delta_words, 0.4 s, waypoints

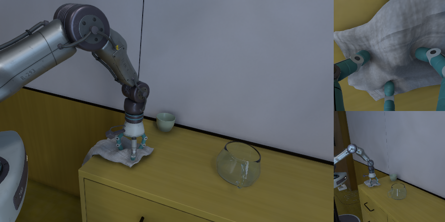R -71 423 559, 0 100 0, -24 0 97, 62, tips 0 -35 123, 37 22 122, -30 18 123. Camera 1180, 5 41 91, 99 -13 0

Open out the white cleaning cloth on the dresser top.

R right 59 down 6 near 25 tipaway 0 close 3t500503500i494496501m506496498
